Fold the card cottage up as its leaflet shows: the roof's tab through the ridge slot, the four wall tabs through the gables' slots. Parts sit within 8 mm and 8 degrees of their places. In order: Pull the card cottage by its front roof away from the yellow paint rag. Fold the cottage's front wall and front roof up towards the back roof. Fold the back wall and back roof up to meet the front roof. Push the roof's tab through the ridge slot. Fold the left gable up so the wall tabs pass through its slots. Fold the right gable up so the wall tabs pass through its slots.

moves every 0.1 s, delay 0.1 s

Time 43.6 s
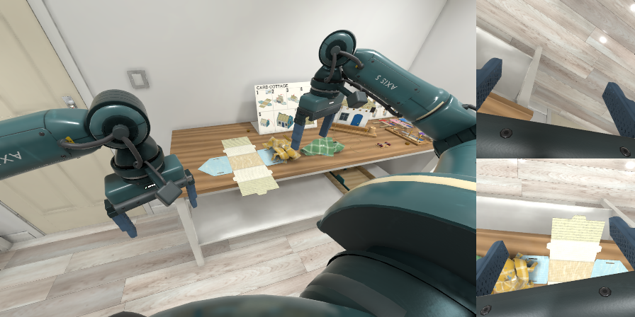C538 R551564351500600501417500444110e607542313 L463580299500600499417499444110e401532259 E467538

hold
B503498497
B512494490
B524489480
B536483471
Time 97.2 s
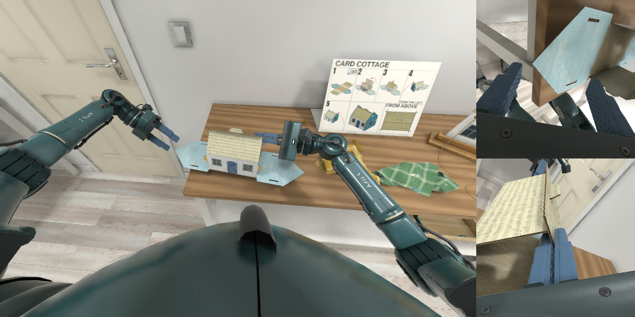C550 R514590349406511533515426566001e596599264 L441612359569570485569429486070e395565293 E504549

L501501500
L507507499501501501500
L513514498
L519521497
L521522497
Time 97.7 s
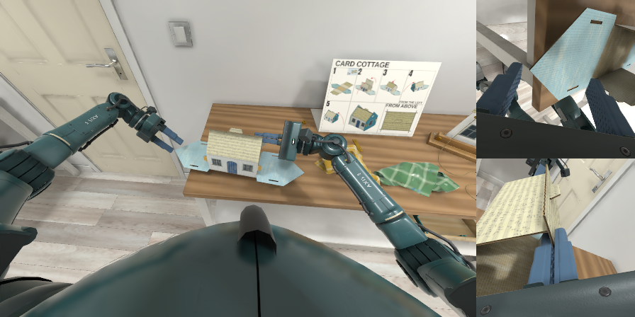C550 R514590349406511533515427566001e596599264 L444616359569571485569430484070e396566293 E504549

L517512497501500500500
L510498498
R500502500 L505486498
R500505500 L504478498
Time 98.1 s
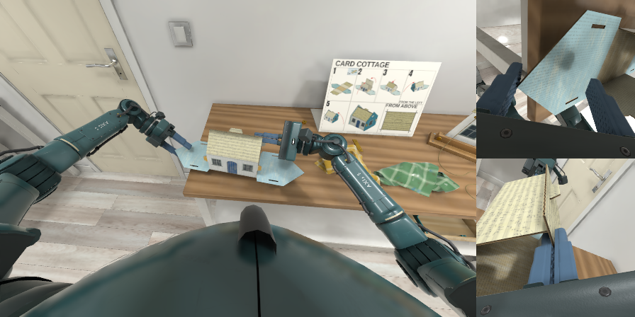C550 R514590350406511533515426566001e596599264 L450619358568571485570430484070e397569293 E504549

R500509500 L506475497499500500500
R500513500499500501500 L510475496
R500516500 L514478496499500500500
R500517499499500500500 L518481496499500500500
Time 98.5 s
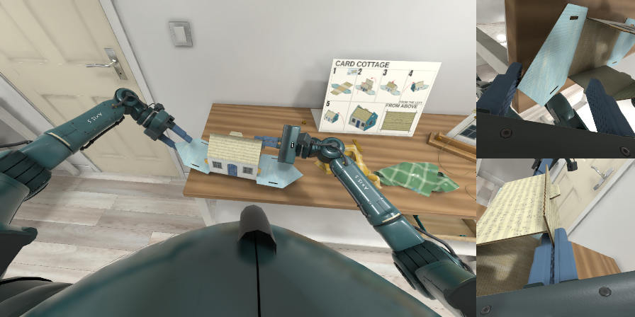C550 R514593350406511533515427566001e595600263 L453610357568571485570430484070e395566293 E504549

R500517499 L523482496
R500515500 L527482496
R500510500499499500500 L529482497499500500500
R500505500 L529483498
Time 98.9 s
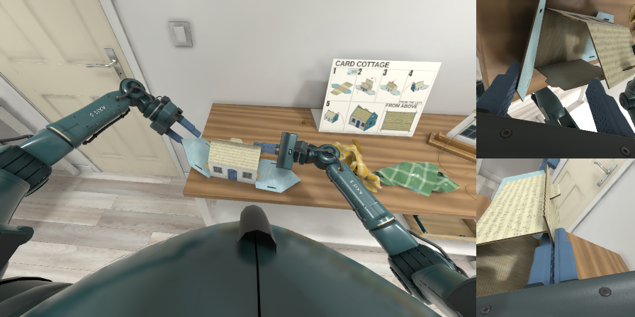C550 R514601349406511533515427567001e593602261 L463602355568571484570430485070e396564294 E504549

L527485498
L522489498
L517492498
L512495498
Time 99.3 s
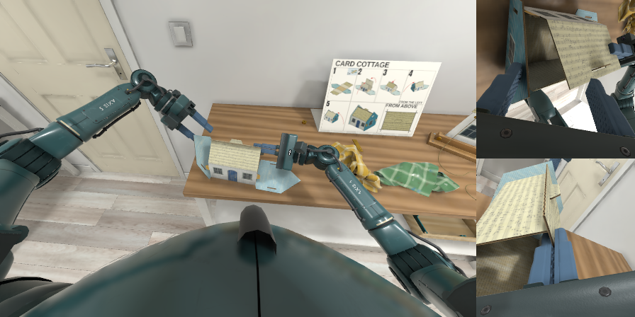C550 R514601349406511533515428568001e592602261 L474596354568572484570430485070e399563298 E504549

hold
hold
L500500500
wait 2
L503499499
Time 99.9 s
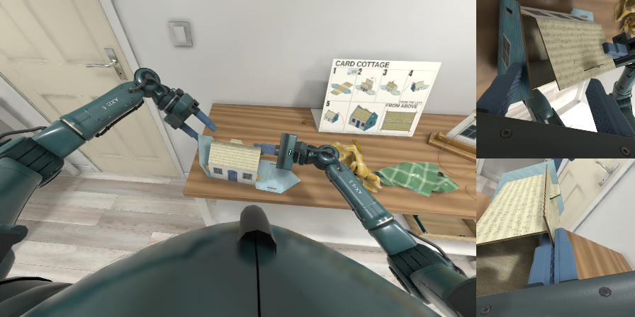C550 R514601349406511533515428568001e592602261 L476595354568571484570430485070e400563298 E504549

L506498498
L512497496
L516497495500499499500
L518497495
